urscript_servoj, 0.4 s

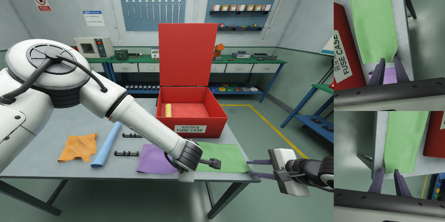R joints 83 96 -106 130 -123 45 -42, 403 -370 830, 49 11 -86, 87 -6 49, 30. L joints 111 -9 -126 104 -108 52 26, 428 -79 830, 42 -11 -90, -90 6 -43, 27. Torso joints 333. Base. Head 0 36. Camera 157 0 1318, 81 0 -59, 0 -100 0
servoj([1.4411, 1.6706, -1.8545, 2.2711, -2.1396, 0.7854, -0.7360]) # right
rq_move(195) # right
servoj([1.9373, -0.1503, -2.1934, 1.8094, -1.8795, 0.9076, 0.4624]) # left
rq_move(201) # left
set_torso([0.333])
set_base([0.000, 0.000, 0.0000])
set_head([0.0010, 0.6301])

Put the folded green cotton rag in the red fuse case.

servoj([1.4610, 1.7584, -1.8210, 2.3413, -2.0832, 0.8270, -0.7937]) # right
servoj([1.9862, -0.1357, -2.1486, 1.8755, -1.8499, 0.9410, 0.4847]) # left
rq_move(195) # left
set_torso([0.332])
set_head([0.0010, 0.6321])
